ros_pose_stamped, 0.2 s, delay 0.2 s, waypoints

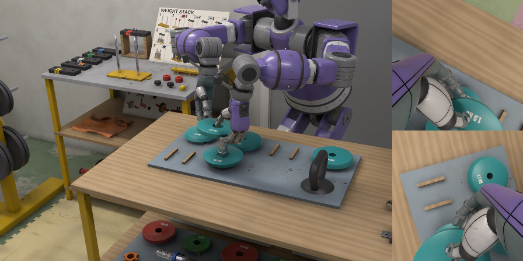R 573 58 160, 44 58 -69, -29 -63 -72, 31, tips 15 24 125, 21 70 126, 4 70 125, -12 72 121. L 611 173 161, -1 -73 -68, -17 -67 72, 30, tips 15 -24 125, 21 -69 126, 4 -70 125, -13 -71 121. Base. Camera 1576 1153 831, -60 -68 -43, -74 68 -4
right_pose: {position: {x: 0.5728, y: 0.0577, z: 0.1601}, orientation: {x: -0.890, y: 0.224, z: -0.155, w: 0.365}}
right_gripper: {position: 0.0307}
right_thumb: {thumb_x: 0.0146, thumb_y: 0.0239, thumb_z: 0.1247}
right_index: {index_x: 0.0211, index_y: 0.0695, index_z: 0.1256}
right_middle: {middle_x: 0.0042, middle_y: 0.0697, middle_z: 0.1252}
right_ring: {ring_x: -0.0123, ring_y: 0.0716, ring_z: 0.1215}
left_pose: {position: {x: 0.6112, y: 0.1734, z: 0.1606}, orientation: {x: 0.913, y: -0.082, z: 0.028, w: 0.399}}
left_gripper: {position: 0.0304}
left_thumb: {thumb_x: 0.0151, thumb_y: -0.0243, thumb_z: 0.1245}
left_index: {index_x: 0.0211, index_y: -0.0695, index_z: 0.1258}
left_middle: {middle_x: 0.0039, middle_y: -0.0701, middle_z: 0.1252}
left_ring: {ring_x: -0.0128, ring_y: -0.0712, ring_z: 0.1213}
base: {forward: 0.0000, left: 0.0000, turn_left: 0.000}

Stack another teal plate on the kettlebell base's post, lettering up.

right_pose: {position: {x: 0.5671, y: 0.0795, z: 0.1598}, orientation: {x: -0.884, y: 0.227, z: -0.157, w: 0.377}}
right_gripper: {position: 0.0157}
right_thumb: {thumb_x: 0.0147, thumb_y: 0.0239, thumb_z: 0.1247}
right_index: {index_x: 0.0211, index_y: 0.0688, index_z: 0.1258}
right_middle: {middle_x: 0.0042, middle_y: 0.0566, middle_z: 0.1208}
right_ring: {ring_x: -0.0113, ring_y: 0.0543, ring_z: 0.1174}
left_pose: {position: {x: 0.6011, y: 0.1773, z: 0.1606}, orientation: {x: 0.909, y: -0.081, z: 0.025, w: 0.408}}
left_gripper: {position: 0.0165}
left_thumb: {thumb_x: 0.0152, thumb_y: -0.0242, thumb_z: 0.1245}
left_index: {index_x: 0.0210, index_y: -0.0693, index_z: 0.1258}
left_middle: {middle_x: 0.0048, middle_y: -0.0570, middle_z: 0.1208}
left_ring: {ring_x: -0.0119, ring_y: -0.0561, ring_z: 0.1185}
base: {forward: 0.0002, left: -0.0004, turn_left: 0.000}
